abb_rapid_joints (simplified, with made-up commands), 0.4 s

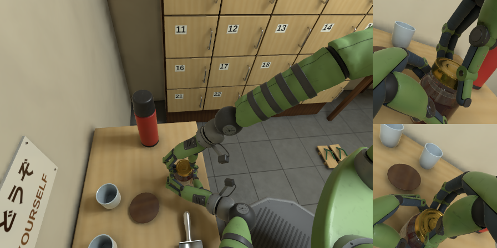R joints -48 58 -16 92 13 7 -18, 595 211 97, -1 0 -100, 74 67 -1, 59, tips 14 6 146, 23 79 144, 6 79 144. L joints 64 78 50 136 -11 -77 -15, 599 207 31, 69 -49 -53, -64 -75 -15, 71, tips 14 3 147, 23 -82 144, 6 -83 144. Torso joints 478. Camera 434 467 720, 35 -51 -78, -79 -61 5
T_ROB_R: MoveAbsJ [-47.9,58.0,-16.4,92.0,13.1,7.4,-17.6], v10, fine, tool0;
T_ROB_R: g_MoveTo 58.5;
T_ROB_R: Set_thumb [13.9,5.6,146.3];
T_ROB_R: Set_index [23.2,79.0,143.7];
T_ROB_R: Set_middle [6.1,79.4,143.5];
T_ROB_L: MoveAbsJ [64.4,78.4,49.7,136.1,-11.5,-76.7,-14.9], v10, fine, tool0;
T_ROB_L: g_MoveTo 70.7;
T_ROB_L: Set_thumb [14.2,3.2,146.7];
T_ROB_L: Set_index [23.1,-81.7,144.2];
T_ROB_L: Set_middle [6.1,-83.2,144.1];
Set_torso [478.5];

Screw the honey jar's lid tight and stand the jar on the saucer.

T_ROB_R: MoveAbsJ [-68.1,67.2,-39.5,91.7,13.4,11.4,21.1], v300, fine, tool0;
T_ROB_R: g_MoveTo 44.0;
T_ROB_R: Set_thumb [17.9,43.6,147.2];
T_ROB_R: Set_index [20.5,52.2,136.7];
T_ROB_R: Set_middle [5.9,64.2,139.4];
T_ROB_L: MoveAbsJ [64.2,78.4,49.9,136.2,-10.8,-76.8,-14.9], v10, fine, tool0;
T_ROB_L: g_MoveTo 55.5;
T_ROB_L: Set_thumb [16.8,-27.8,149.6];
T_ROB_L: Set_index [20.9,-56.4,138.8];
T_ROB_L: Set_middle [5.4,-68.8,139.9];
Set_torso [477.1];
